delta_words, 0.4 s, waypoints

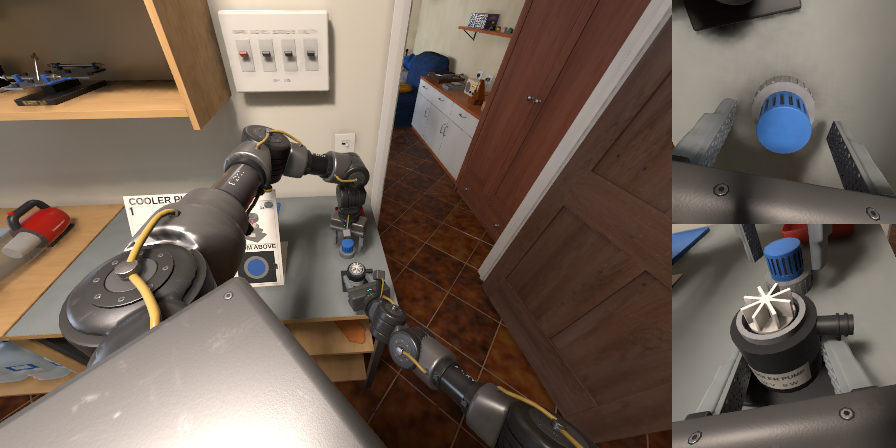R 64 643 457, -29 37 88, 95 0 31, 57. L 41 620 578, -1 100 0, -94 0 34, 80. Base. Head 46 42. Camera 665, 0 67 74, 100 0 0

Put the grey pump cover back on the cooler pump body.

R right 0 tipaway 0 close 9 L down 31 tipaway 0 B500500500 E499500
